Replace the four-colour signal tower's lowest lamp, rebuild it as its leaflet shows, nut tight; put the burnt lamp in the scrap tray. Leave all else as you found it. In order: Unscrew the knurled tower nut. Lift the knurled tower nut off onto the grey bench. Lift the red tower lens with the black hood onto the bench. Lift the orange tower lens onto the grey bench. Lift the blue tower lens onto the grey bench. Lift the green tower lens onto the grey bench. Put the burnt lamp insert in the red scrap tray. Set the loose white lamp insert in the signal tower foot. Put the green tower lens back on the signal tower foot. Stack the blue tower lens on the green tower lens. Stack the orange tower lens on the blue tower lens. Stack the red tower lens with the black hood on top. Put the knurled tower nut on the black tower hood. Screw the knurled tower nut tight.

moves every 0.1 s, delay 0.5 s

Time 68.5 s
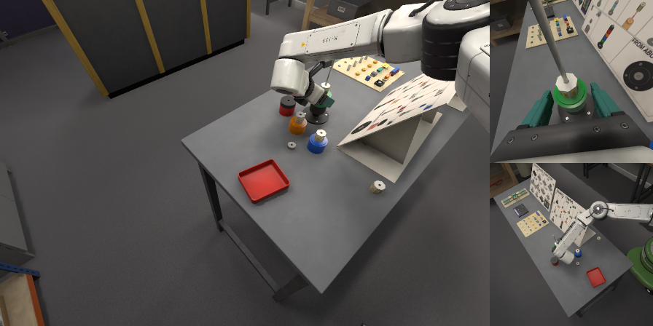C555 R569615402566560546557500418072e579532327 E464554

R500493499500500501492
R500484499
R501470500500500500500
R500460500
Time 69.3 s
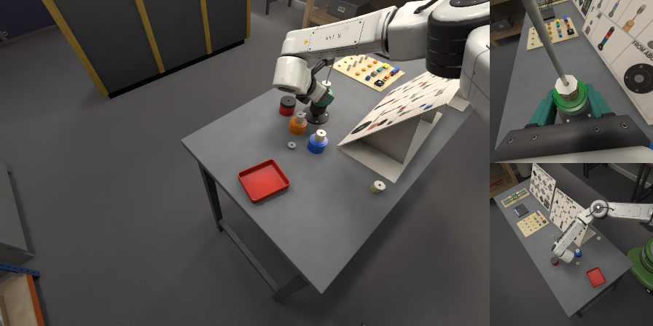C555 R570610402565560546557501418055e581528326 E464554

R500448500
R498451499
R492463497
R483476495
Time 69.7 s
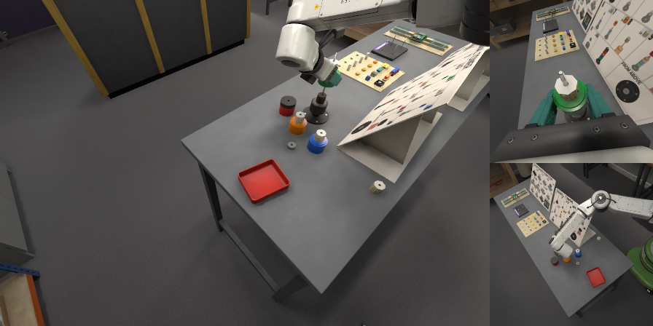C555 R570590403565560546558500418055e585514325 E464554

R473492493500499500500
R468503490
R467514490500499500500
R468520492
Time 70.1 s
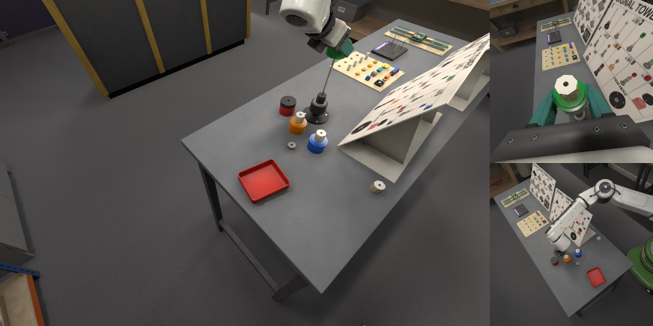C555 R569571402565560546558500418055e586504322 E464554

R470524493500499500500
R472526493
R474527494500498500500
R475529494
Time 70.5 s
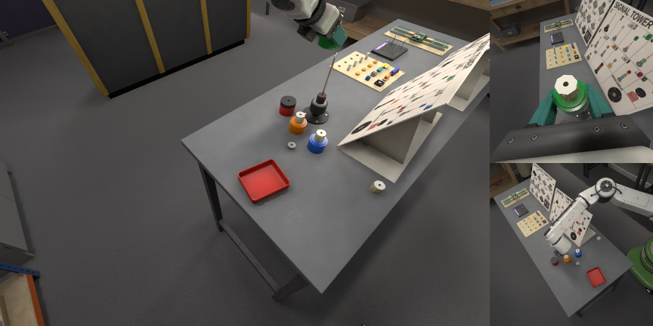C555 R559566400565560547558501419055e581501323 E464554

R476530493500498500500
R477530493
R480531493500499500500
R482533492500499500500
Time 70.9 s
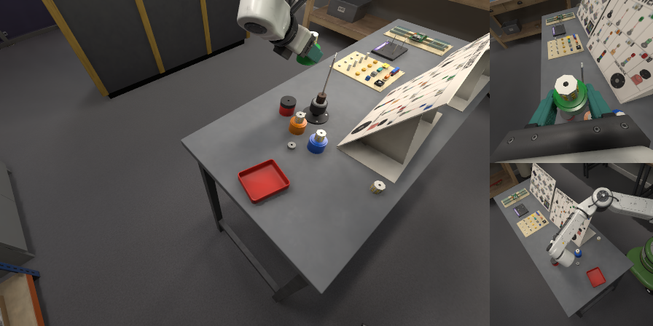C555 R545577396564560547559500419055e570509327 E464554

R484534492500498500500
R486535493
R489536494
R492537496
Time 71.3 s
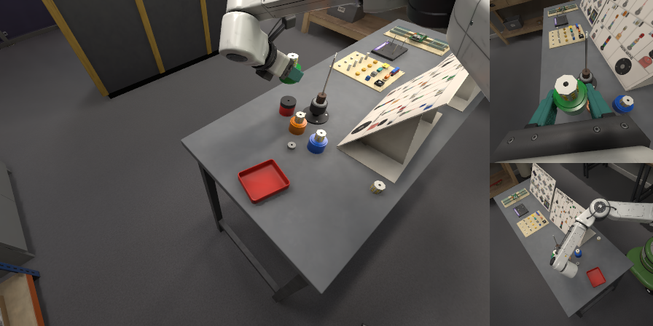C555 R536588394563560549561500421055e564516329 E464554

R496537498500499500500
R498536499
R500528499
R500519499
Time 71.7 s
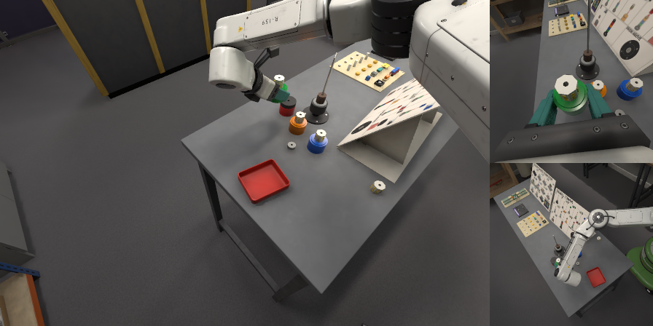C555 R529603391562560550562500422055e556526329 E464554

R500509500
hold
hold
hold
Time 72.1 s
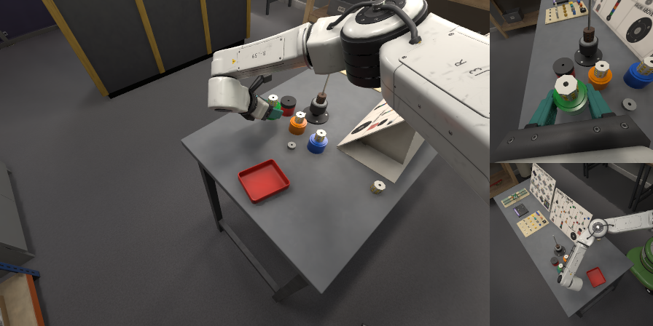C555 R527619390562560550563500422055e551537328 E464554

R500502500
R500506500
R500510500
R500512499
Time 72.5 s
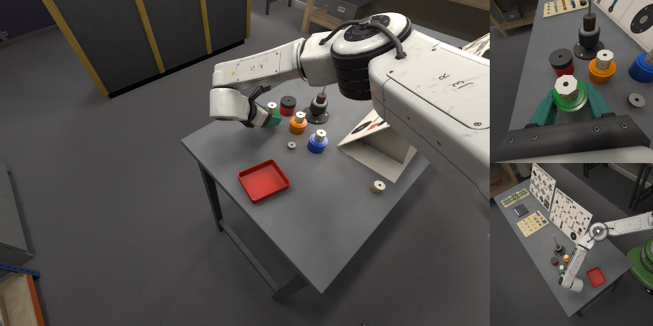C555 R527624390562560550563500422055e550541328 E464554

R500511499
R500507500
R500504500
R500501500500501500517
hold
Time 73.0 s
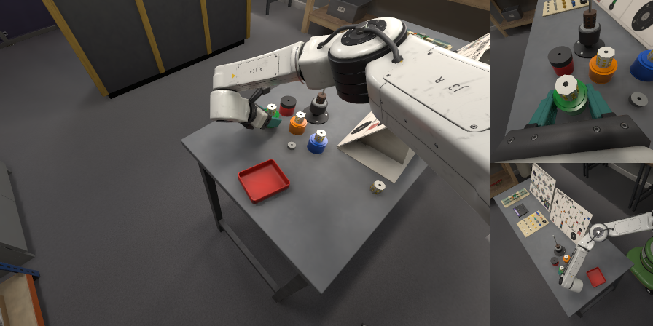C555 R527627390562560550563500422055e549543327 E464554

R500500500500500501500
hold
R500500500500499500500
hold
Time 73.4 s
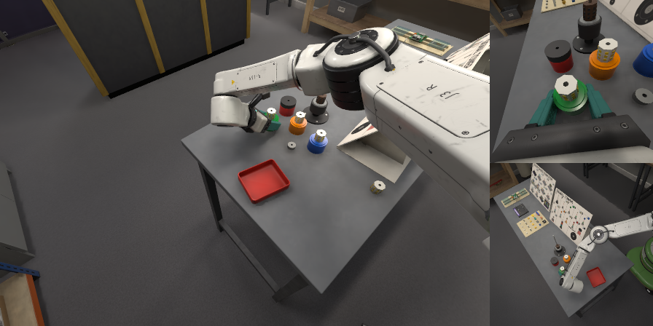C555 R527630390562560550563500422055e548545327 E464554

hold
hold
hold
R499493498
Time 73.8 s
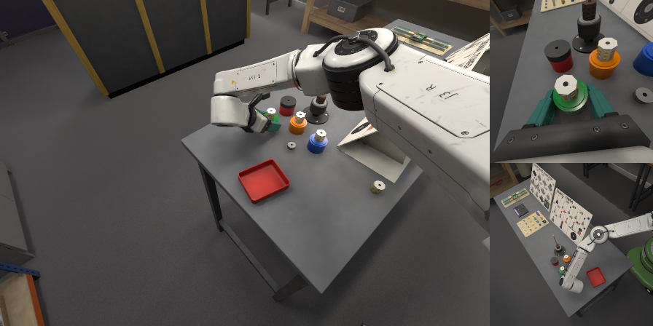C555 R527630390562560550562500422064e548545327 E464554

R497485497
R495472495
R496461495
R506459498500501500500
R519464504500502500476
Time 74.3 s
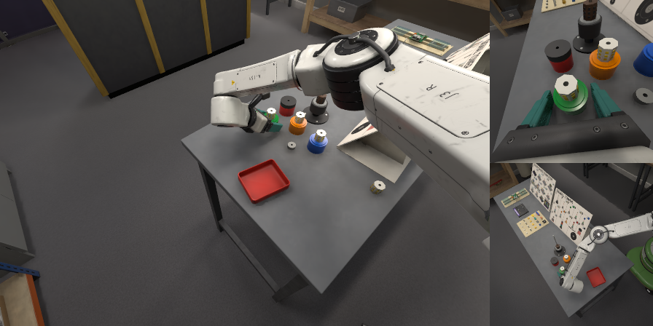C555 R526629389562560550563500422072e548544327 E464554

R536473510500503500500
R550481514500503500500
R558492514499504500500
R558500512
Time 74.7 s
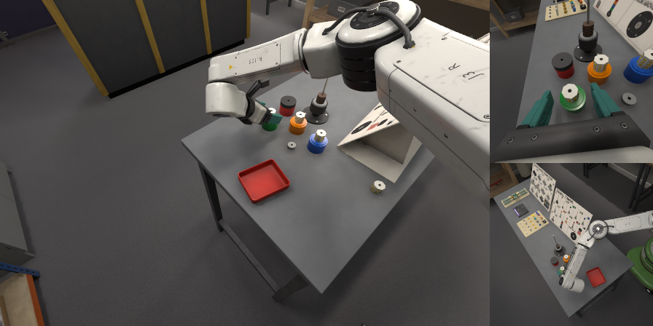C555 R525617388562560551563500423072e550537328 E464554

R552508513500502500500
R544512515
R533514515500501500500
R525513514
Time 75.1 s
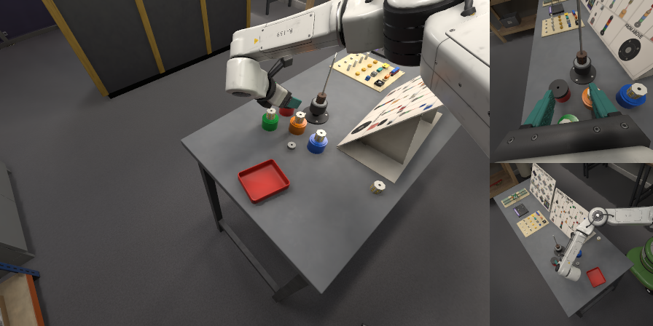C555 R542607392564560548560500420061e563528329 E464554

R517510512
R512507508500500500474
R506504504
hold
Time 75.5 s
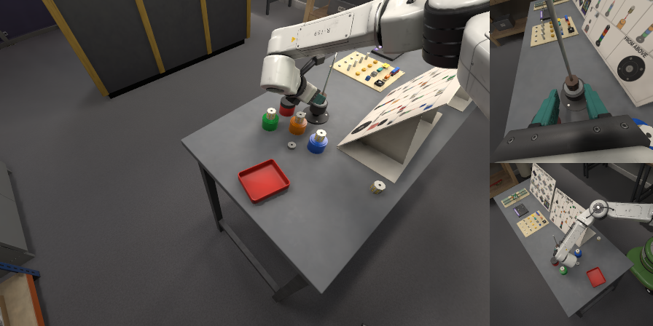C555 R563611398565560546558500418048e576528327 E464554

hold
hold
hold
hold
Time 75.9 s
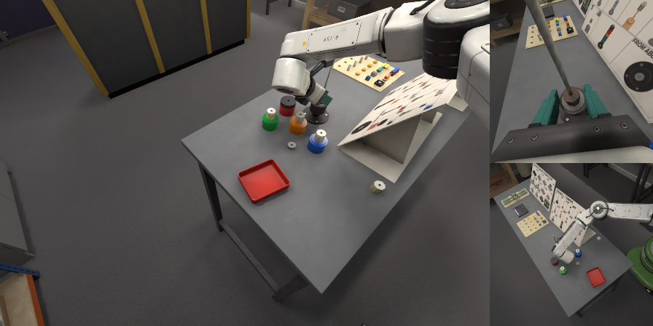C555 R570615402565561545557500418048e579531327 E464554

hold
hold
R500499500501500500492
hold
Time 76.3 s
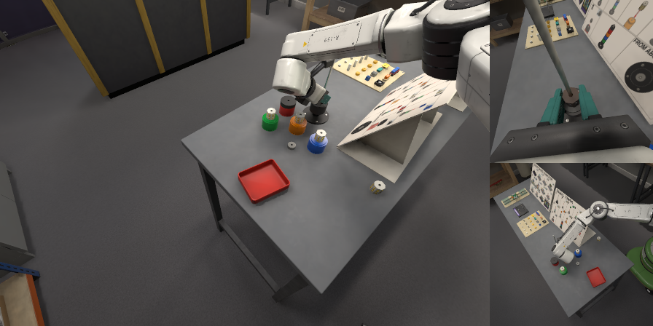C555 R570615403565561546557500418029e579532327 E464554

hold
R500492500
R500482500
R500467499
R500454499
R500444500
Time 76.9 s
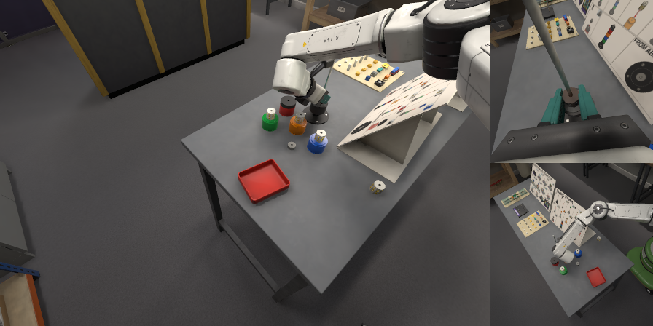C555 R570615403565560546557501418029e579532327 E464554

R501441500
R500439500
R500441499
R499448499
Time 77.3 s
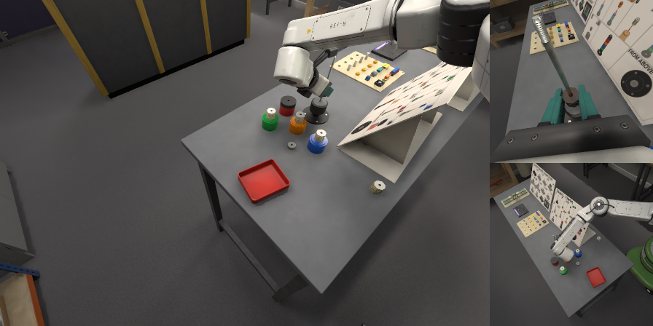C555 R570605403565560546558501418029e581526326 E464554

R498459498499499499500
R495478492500497500500
R490497485500494500500
R482515476500489500500
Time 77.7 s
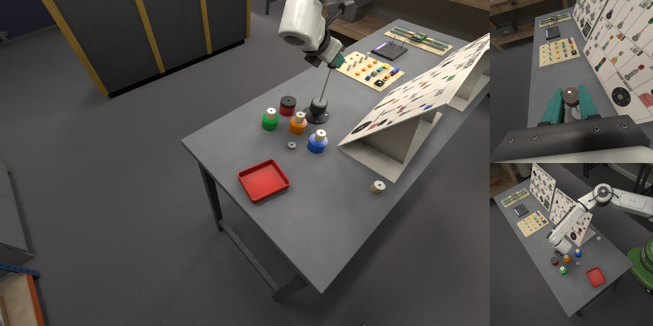C555 R570579403565560546557501418029e585510324 E464554

R475527468500486500500
R471534461500484500500e503501499
R468536458500484500500
R467534456499484500500
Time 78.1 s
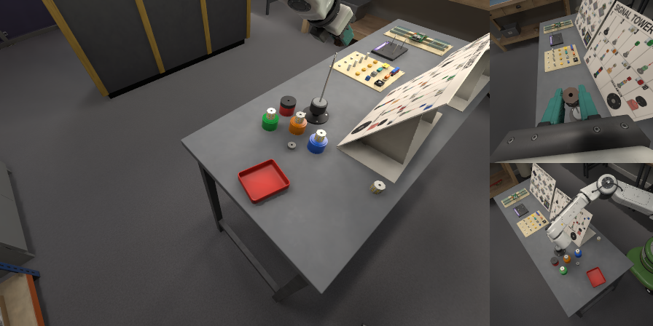C555 R568566400564560548560501420029e587499321 E464554

R467534455499485500500
R466532454500486500500
R466531453500487500500
R465529453500487500500
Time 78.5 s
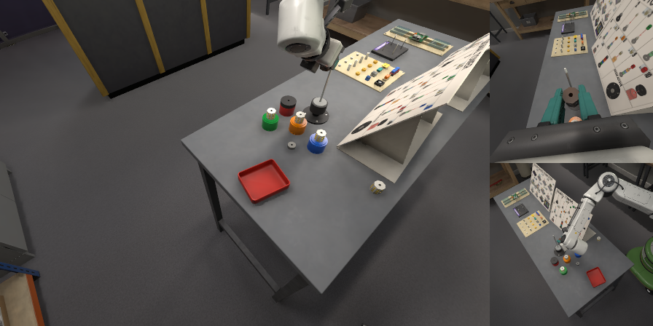C555 R555579384550560562578501437029e590499320 E464554

R466528453500488500500e470524512
R465528452500488500500e466525512
R466527452499488500500
R468526455499489500500
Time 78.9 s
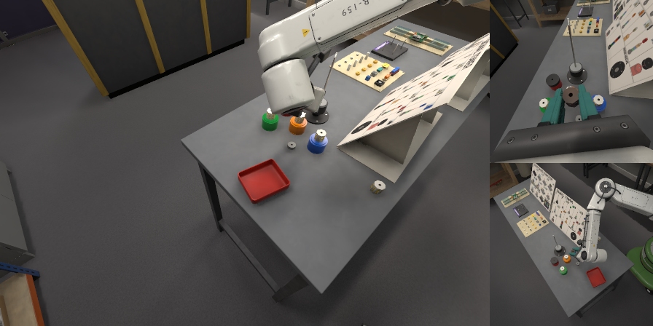C555 R539595365537560571588500453029e584508321 E464554

R471523460500491500500
R479516471500493500500
R487510482500495500500
R494504492
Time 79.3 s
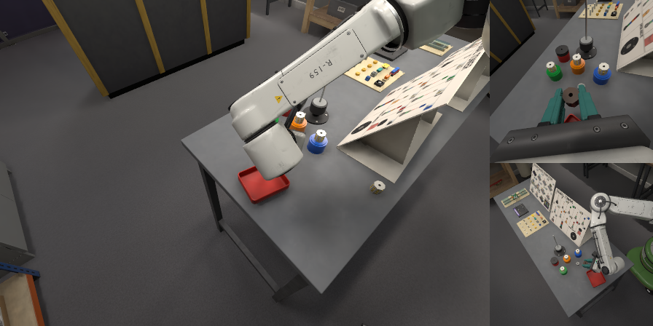C555 R528604346524560576595500470029e574514327 E464554

R498501497
hold
hold
hold
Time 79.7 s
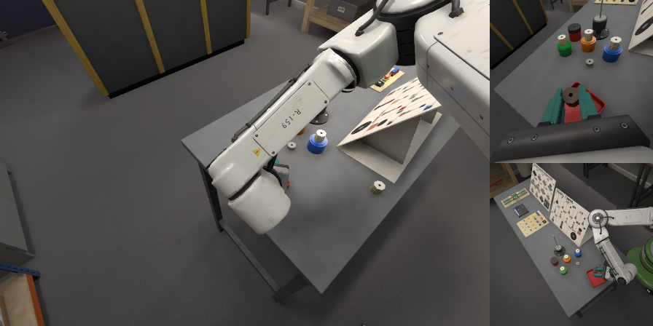C555 R517612332514560579598500482029e560527329 E464554

R501505502
R501511504
R501520505e497512499
R501527506e495517498
R501528504e495518498
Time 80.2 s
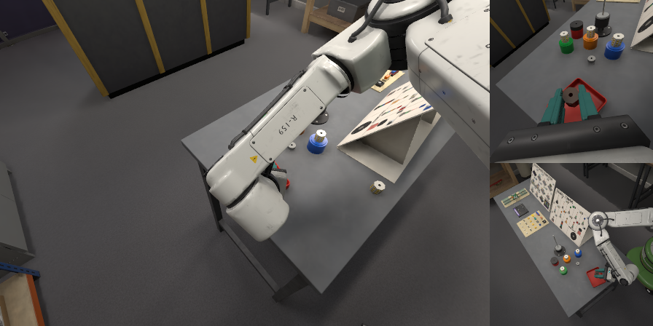C555 R516613330513560579599500483029e558529329 E464554

R500524502
R500517499
R500511500
R500506500
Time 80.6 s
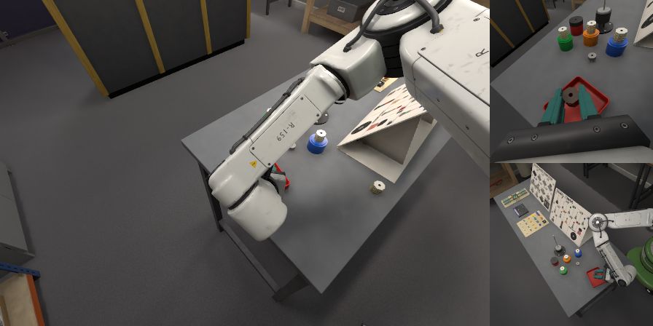C555 R516621333514560579599500483029e557534329 E464554

R500502500500501500513
R500500500500500500500
hold
hold
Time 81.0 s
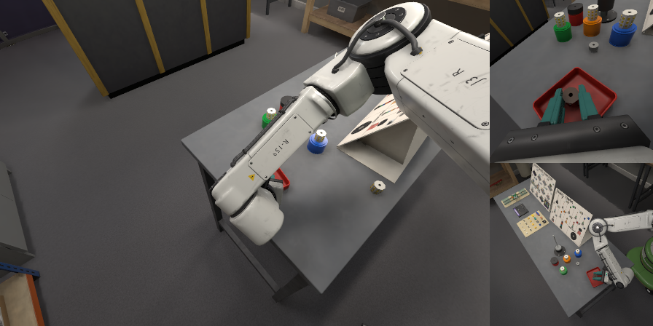C555 R516629333513560579599500483029e556539328 E464554

hold
hold
hold
hold
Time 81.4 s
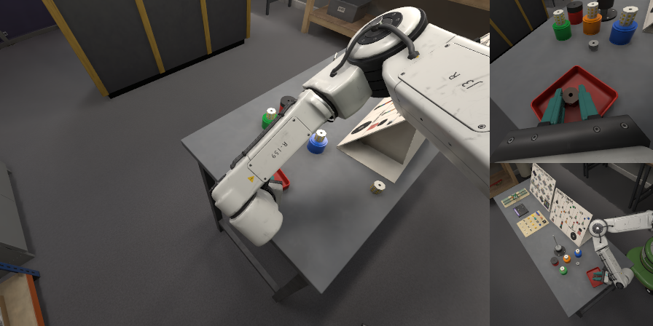C555 R516630333514560579599500483029e556540328 E464554

hold
R500493499
R500485498
R501475497
R506470498500502500507
R517472504500505500500
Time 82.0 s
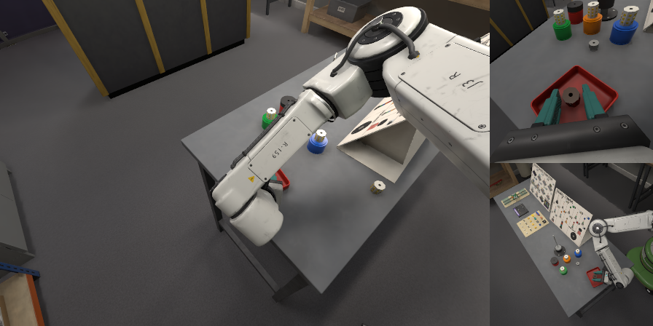C555 R516630333513560579599500483042e556540328 E464554

R530478511500508499500
R543485519500512500500e536479499
R552490523500514500500e543480495
R556492524500515500500e545483492
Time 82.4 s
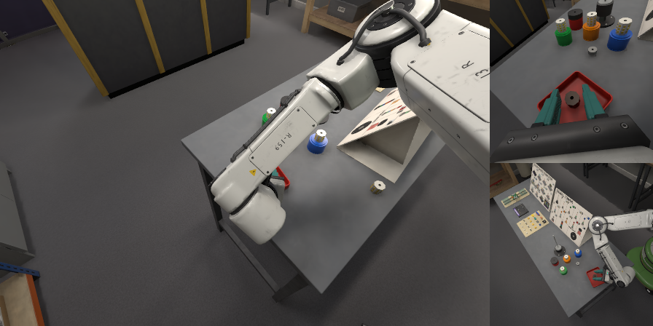C555 R517622332513560579599500483042e557536329 E464554

R558492522500516500500e545483489
R560495516500518500500e541486488
R562496509500520500500
R561501496500521500500
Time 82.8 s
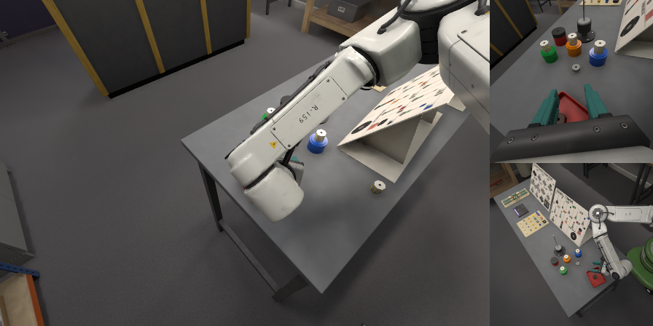C555 R531617337526560575594500467049e570528327 E464554

R559506482500522500500
R553509469500522499500
R547512461500521499500
R539512461500518500500
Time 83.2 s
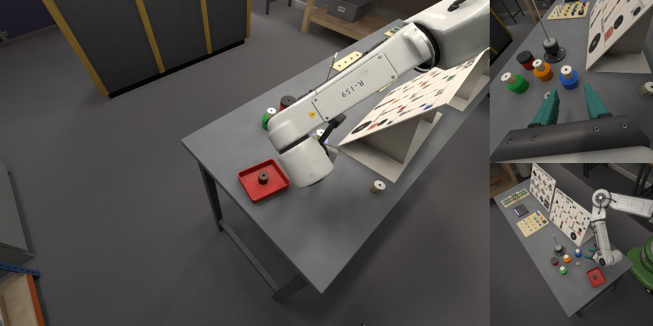C555 R560611346545560566582500443049e592518323 E464554

R532511464500516500500e520514488
R523508474500512500500
R514505484500507500500
R507502493
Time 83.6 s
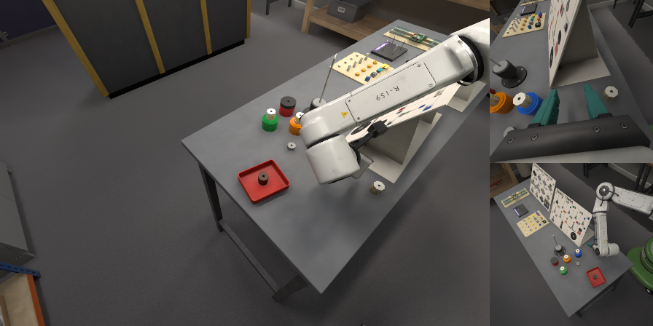C555 R582615335564560548561500420049e606524316 E464554

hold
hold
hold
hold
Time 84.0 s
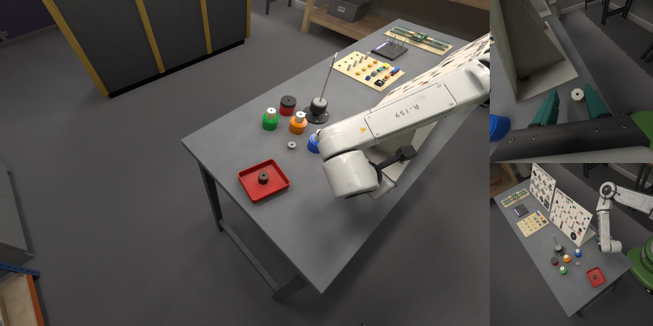C555 R590622322570560537547500412049e609531311 E464554

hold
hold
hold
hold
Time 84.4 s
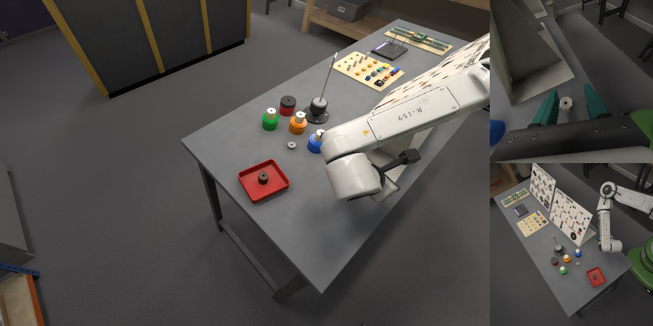C555 R591623321571560537546500411049e610532310 E464554

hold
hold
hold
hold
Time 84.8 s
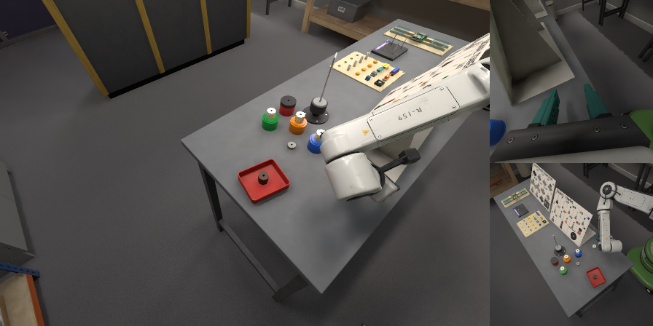C555 R590623321571560537546500411049e610532310 E464554

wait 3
R494500502
R487499504
R476499508
R468500511500501499500
R463500513
R464500513500500500500
R473500509
R483500506
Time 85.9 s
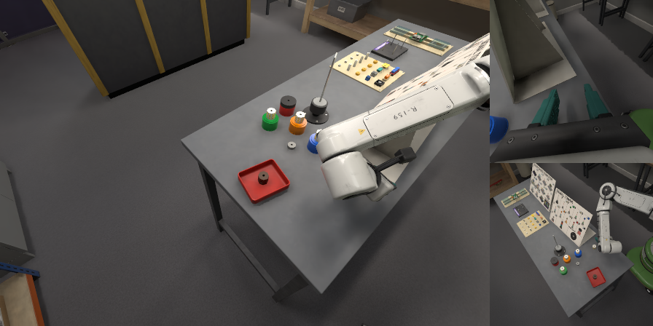C555 R591618324571560536545500411049e611529313 E464554

R492500503
hold
hold
hold
